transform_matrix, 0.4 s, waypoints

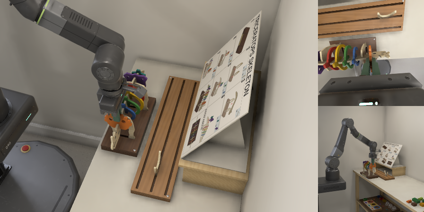R 532 50 170, 2 4 -100, 7 -100 -4, 6. Camera 880 -601 1072, -20 62 -76, 95 32 0
matrix: 0.997 0.070 0.015 0.532 0.069 -0.997 0.039 0.050 0.018 -0.038 -0.999 0.170; gripper: 0.006

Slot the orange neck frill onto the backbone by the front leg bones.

matrix: 0.998 0.068 0.019 0.532 0.067 -0.997 0.030 0.050 0.021 -0.029 -0.999 0.168; gripper: 0.016
